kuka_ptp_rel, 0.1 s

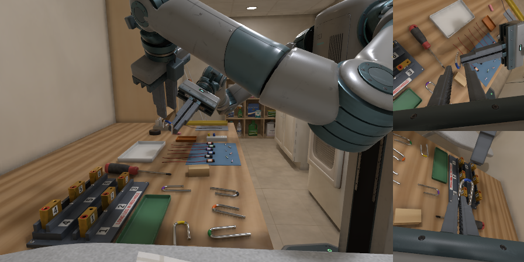R joints 52 18 -63 113 -147 61 -7, 634 132 143, 52 67 -52, 83 -26 50, 5. L joints 58 40 -34 91 -83 95 3, 649 204 207, 1 -67 -75, -64 -58 51, 26. Torso joints 706. Camera 607 830 285, -5 -98 -22, -100 5 -2

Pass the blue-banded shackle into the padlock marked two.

R: PTP_REL {A1 -0.79, A2 1.02, A3 0.39, A4 0.46, A5 -0.82, A6 -1.94, A7 -0.65}
R: GRIP(0.0)
L: PTP_REL {A1 0.57, A2 -1.13, A3 -0.50, A4 -1.37, A5 0.36, A6 0.45, A7 0.02}
